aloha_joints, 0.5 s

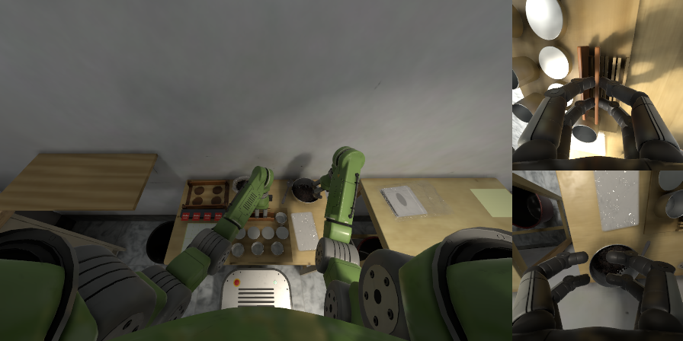R joints 16 -7 40 82 115 153 14, 457 -307 159, -1 0 -100, 8 100 0, 22, tips 18 -19 131, 18 19 131, -18 19 131, -18 -19 131. L joints -30 1 37 54 141 126 -14, 415 -24 52, -19 0 -98, 98 -1 -19, 0, tips 18 7 145, 18 -9 145, -18 -8 146, -18 7 146. Torso joints 769. Base. Head 0 55. Camera 105 -1 855, 57 0 -82, 0 -100 0
[-0.527, 0.013, 0.642, 0.947, 2.460, 2.202, -0.250, 0.00, 0.018, 0.007, 0.145, 0.018, -0.009, 0.145, -0.018, -0.008, 0.146, -0.018, 0.007, 0.146, 0.283, -0.130, 0.700, 1.431, 2.013, 2.679, 0.242, 0.18, 0.018, -0.019, 0.131, 0.018, 0.019, 0.131, -0.018, 0.019, 0.131, -0.018, -0.019, 0.131, 0.769, 0.000, 0.000, 0.000, -0.002, 0.959]

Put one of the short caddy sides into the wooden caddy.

[-0.497, -0.019, 0.779, 0.955, 2.336, 2.393, -0.317, 0.00, 0.018, -0.013, 0.134, 0.018, 0.019, 0.129, -0.018, 0.023, 0.126, -0.018, -0.024, 0.126, 0.282, -0.130, 0.700, 1.431, 2.013, 2.679, 0.242, 0.18, 0.018, -0.019, 0.131, 0.018, 0.020, 0.131, -0.018, 0.020, 0.131, -0.018, -0.020, 0.131, 0.769, 0.000, 0.000, 0.000, -0.003, 0.959]
